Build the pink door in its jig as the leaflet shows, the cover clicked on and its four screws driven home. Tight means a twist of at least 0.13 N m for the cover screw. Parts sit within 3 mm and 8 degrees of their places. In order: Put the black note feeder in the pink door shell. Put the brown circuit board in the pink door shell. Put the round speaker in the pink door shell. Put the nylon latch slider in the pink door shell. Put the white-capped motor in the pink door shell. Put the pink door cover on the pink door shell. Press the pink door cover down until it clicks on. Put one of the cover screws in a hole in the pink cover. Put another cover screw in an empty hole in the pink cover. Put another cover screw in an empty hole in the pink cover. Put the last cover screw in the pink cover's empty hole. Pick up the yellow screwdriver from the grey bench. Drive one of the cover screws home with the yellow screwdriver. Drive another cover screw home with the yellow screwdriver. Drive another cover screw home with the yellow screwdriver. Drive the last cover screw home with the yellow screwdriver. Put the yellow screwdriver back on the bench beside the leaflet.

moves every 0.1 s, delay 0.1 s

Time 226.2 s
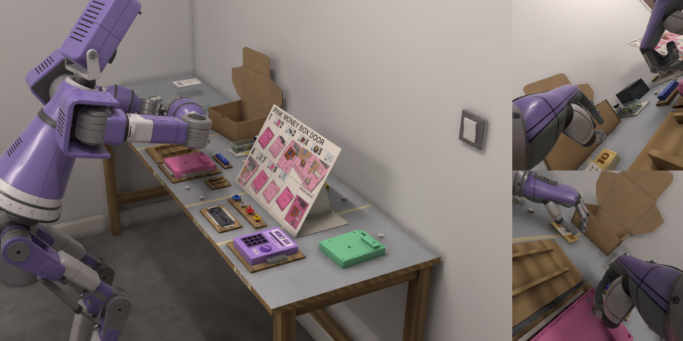C526 R445768844500600500565500576000t517540606i519552608m506544570r490541563e452712752 L445765893570571493430571507012t515466625i521440625m501439627r487440622e332719877

R502512499
R500507500
Rt501502499
hold
hold
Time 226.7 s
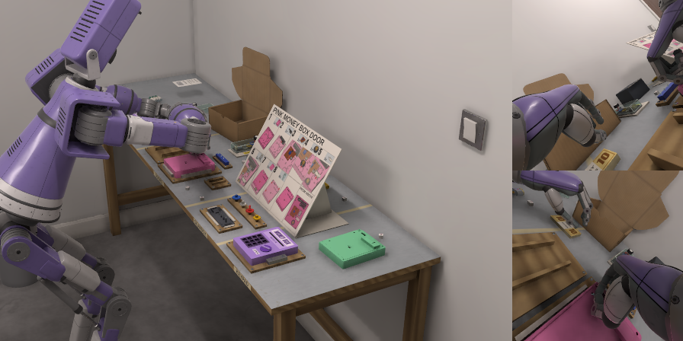C526 R446772843500600500565500576000t517540606i519552608m506544569r490541561e451714752 L445765893570571493430571507012t515466625i521440625m501439627r487440622e332719877

hold
hold
hold
hold
R500500501
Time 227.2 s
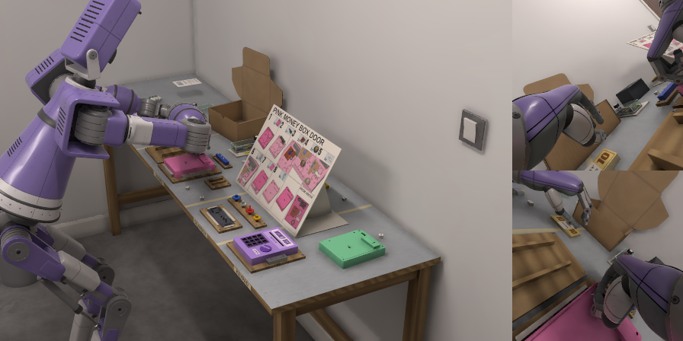C526 R446772843500600500565500576000t518540606i519552608m506544569r490541561e451714752 L445765893570571493430571507012t515466625i521440625m501439627r487440622e332719877

hold
R499499501
hold
hold
Rt500502499
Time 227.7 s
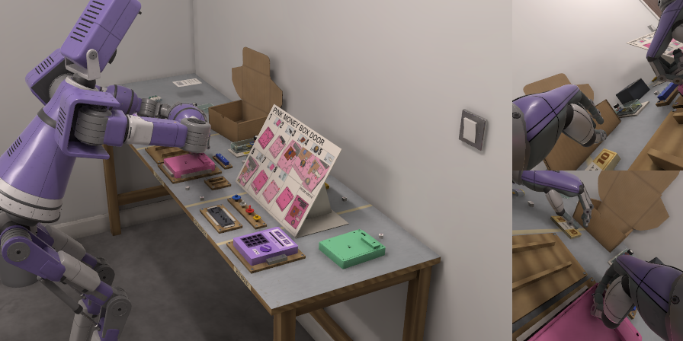C526 R446772844500600500565500576000t518540606i519552608m506544569r490541561e451714752 L445765893570571493430571507012t515466625i521440625m501439627r487440622e332719877

hold
hold
hold
R500500501i500499499
hold
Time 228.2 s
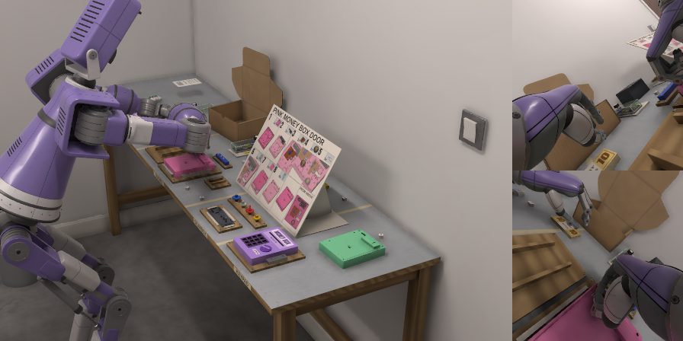C526 R446772844500600500565500576000t517540606i519552608m506544569r490541561e451714753 L445765893570571493430571507012t515466625i521440625m501439627r487440622e332719877

R499500501
hold
hold
R499500501
hold
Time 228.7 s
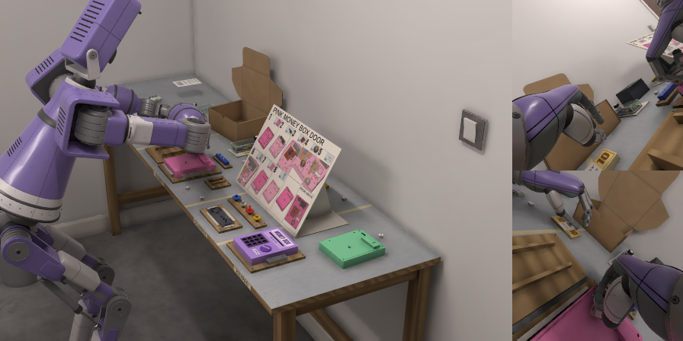C526 R445772844500600500565500576000t517540606i519552608m506544569r490541561e451714753 L445765893570571493430571507012t515466625i521440625m501439627r487440622e332719877

hold
hold
hold
hold
hold
